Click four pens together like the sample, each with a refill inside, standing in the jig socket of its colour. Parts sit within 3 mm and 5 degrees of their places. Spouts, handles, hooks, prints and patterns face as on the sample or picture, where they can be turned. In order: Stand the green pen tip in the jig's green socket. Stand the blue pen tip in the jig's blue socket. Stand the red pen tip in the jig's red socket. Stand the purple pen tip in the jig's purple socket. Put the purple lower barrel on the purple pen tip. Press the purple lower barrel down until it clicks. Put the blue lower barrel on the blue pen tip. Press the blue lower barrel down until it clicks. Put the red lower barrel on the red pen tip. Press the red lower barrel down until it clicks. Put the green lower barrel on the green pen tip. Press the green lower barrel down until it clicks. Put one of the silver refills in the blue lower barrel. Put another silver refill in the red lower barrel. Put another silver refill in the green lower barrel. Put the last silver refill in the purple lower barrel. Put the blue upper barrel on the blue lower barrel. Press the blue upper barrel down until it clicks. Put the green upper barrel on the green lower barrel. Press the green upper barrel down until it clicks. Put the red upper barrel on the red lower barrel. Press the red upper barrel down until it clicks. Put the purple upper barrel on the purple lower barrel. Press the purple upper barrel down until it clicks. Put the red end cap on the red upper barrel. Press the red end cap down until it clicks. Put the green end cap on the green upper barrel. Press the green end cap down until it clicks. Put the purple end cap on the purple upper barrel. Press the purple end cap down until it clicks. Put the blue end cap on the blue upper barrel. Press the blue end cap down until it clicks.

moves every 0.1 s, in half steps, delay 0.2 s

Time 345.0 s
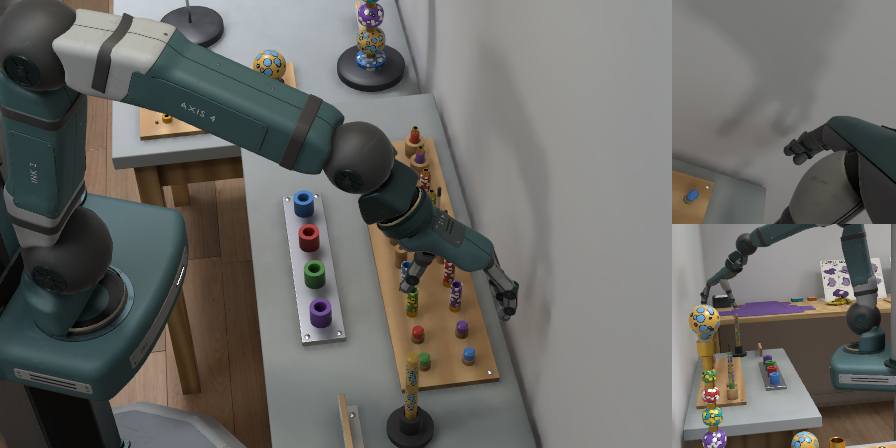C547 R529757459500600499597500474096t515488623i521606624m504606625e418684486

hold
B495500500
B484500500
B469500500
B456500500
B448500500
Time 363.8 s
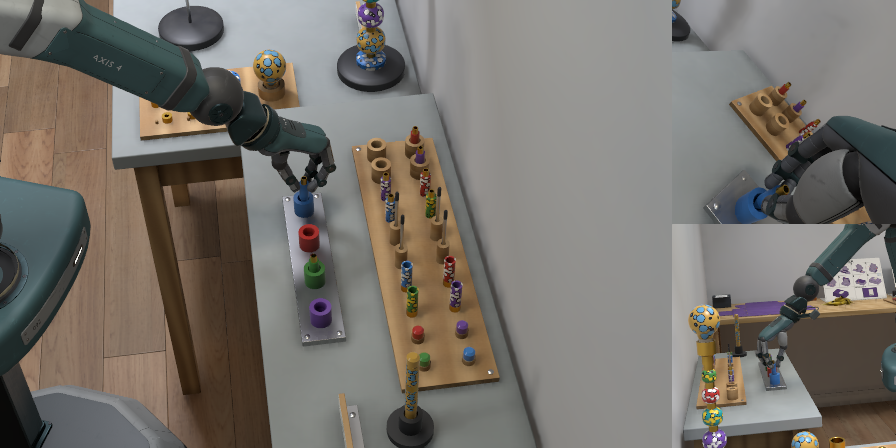C547 R480791540500600500595500532005t515536624i523555625m507558626e387686505

R498508500
hold
hold
Rt500504499i500498499m500497499
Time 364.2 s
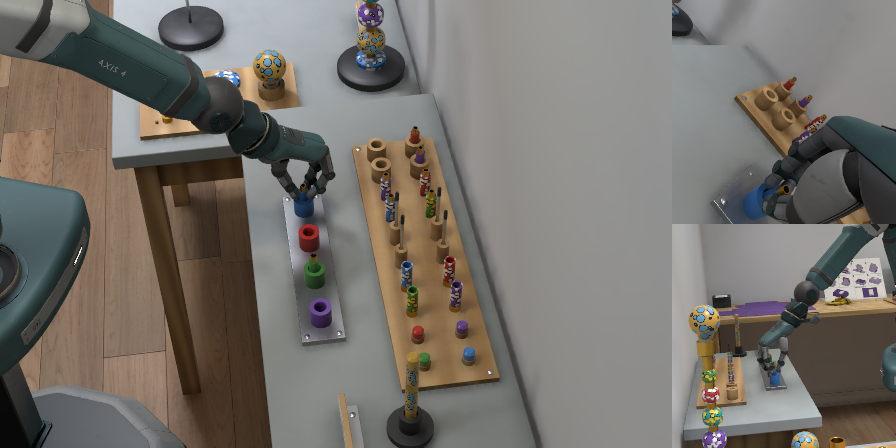C547 R480793540500600500595500532005t515536624i523555625m507558626e388686505

Rt500500501i500500501m500499500
Rt500498500i500502500m500502500
Rt500497500i500504500m500504500
hold
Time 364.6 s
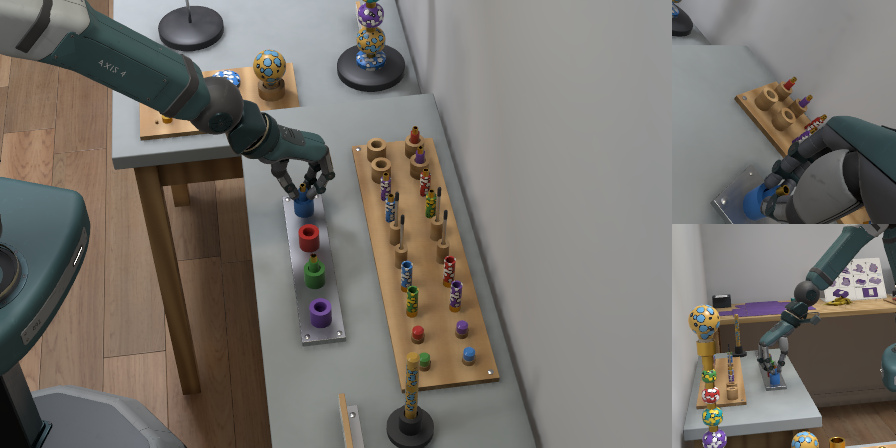C547 R480793540500600500595500532008t515534625i524556626m507558626e388686505

Ri500503500
Ri500503500m500501500
hold
R500486500t500497500i500505500m500503500
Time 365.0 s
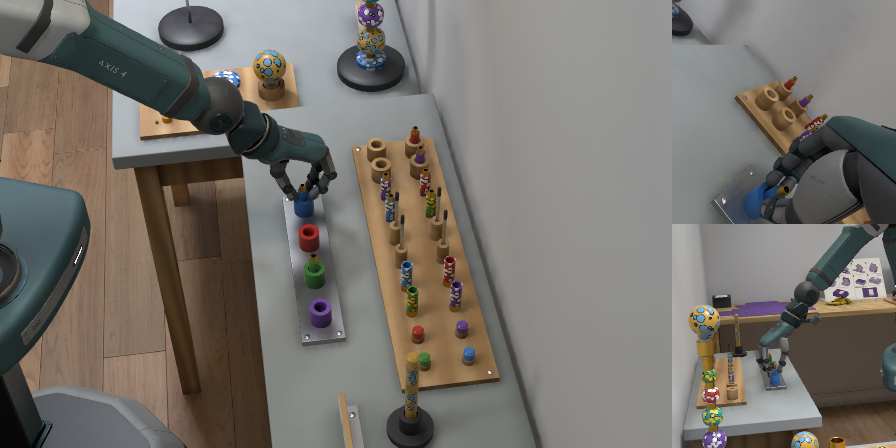C547 R480794540500600500595500532013t515532624i524560625m507562626e388686505

R500462500
R509448505t500497500
R526450517500498500500
R546460534500496500500
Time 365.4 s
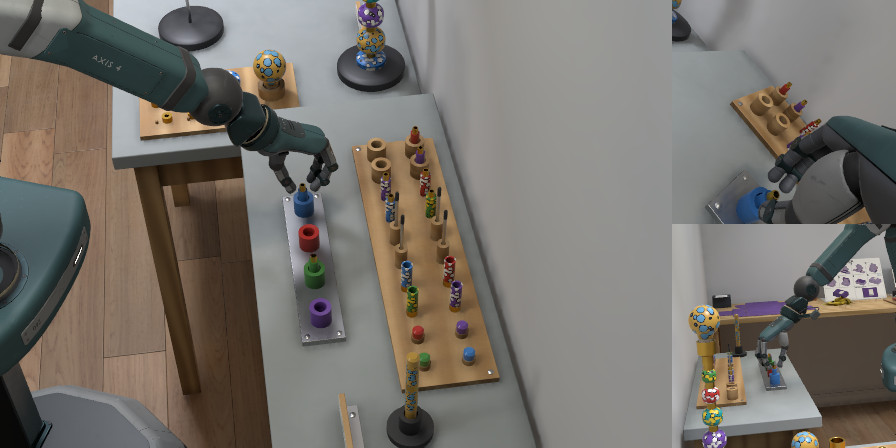C547 R481787540500600500595500532020t515530624i524564625m507564626e385685504

R561472545500494500500
R571484552500494500500
R576492557500496500500
R576496557500496500500
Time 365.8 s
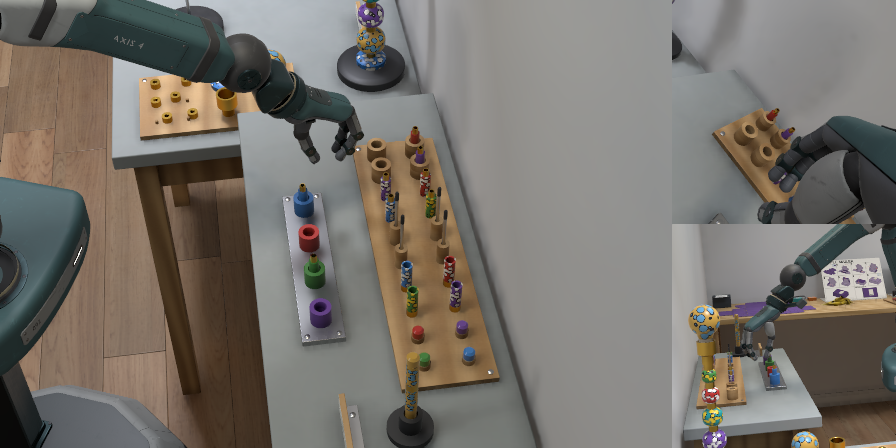C547 R493780549500600500594500535021t515529624i524565625m507565626e394688508

R576500557500496498500
R574508555500496498500
R574516555500496498500
R567524550
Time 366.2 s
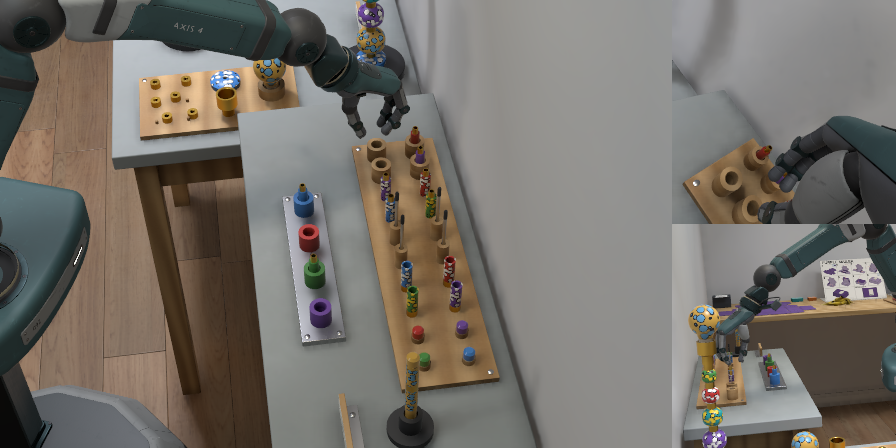C547 R510780561499600500592501538021t515529624i524565625m507565626e409696515

R552534538500498498500
R532544524
R513550510
R502540502
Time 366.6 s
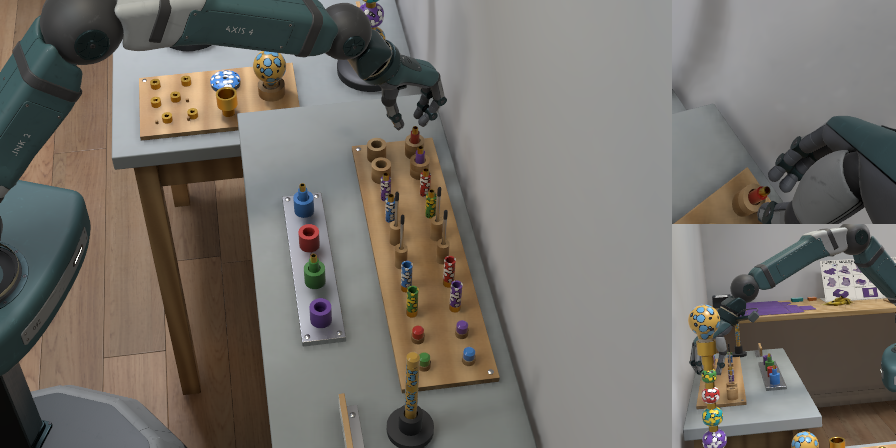C547 R522788570499600500592501540021t515529624i524565625m507565626e421705522

R500520500
R498508500500500500500
hold
hold
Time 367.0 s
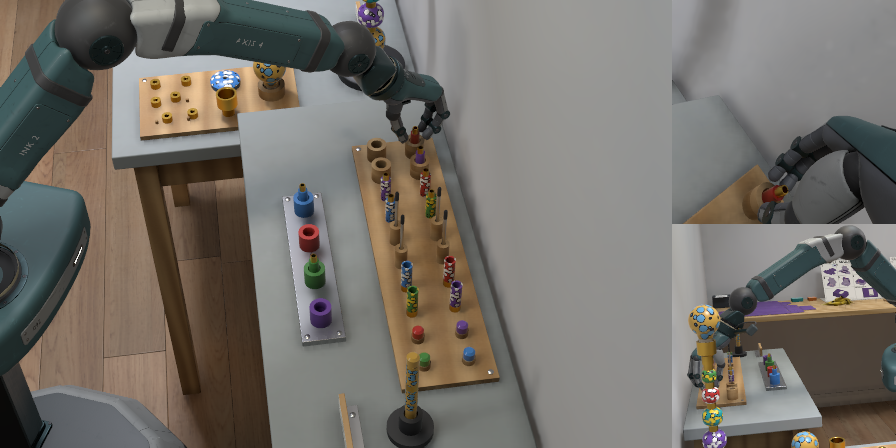C547 R522793570500600500592500540021t515529624i524565625m507565626e422707522

hold
Rt500506500i500495500m500494500
hold
Ri500495500m500494500
Rt500505500i500495500m500494499
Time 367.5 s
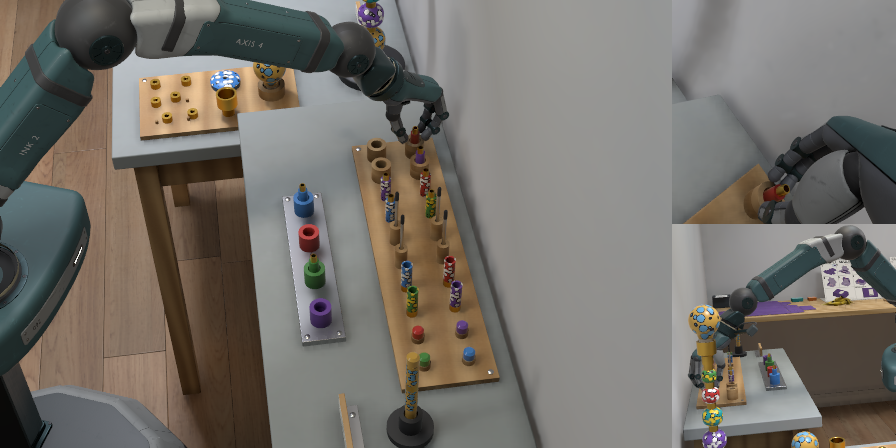C547 R522793570500600500592500540013t515533624i524561626m507561626e422707522

Rt500505500i500495500m500494499
Rt500499500i500494500m500499499
Rt500502499i500497500m500498499
Rt500507498i499498499m499496498
